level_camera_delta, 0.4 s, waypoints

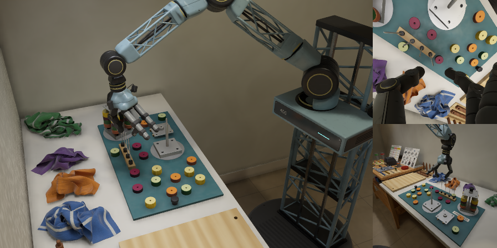R -234 904 1342, 11 99 -7, 84 -13 -53, 45, tips 0 -35 176, 30 124 158, 0 33 178, -30 124 158. Camera 1104, 0 55 84, 100 0 0

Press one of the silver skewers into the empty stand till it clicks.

R501510501500501501489t500507500i500501499m500493500r500501499
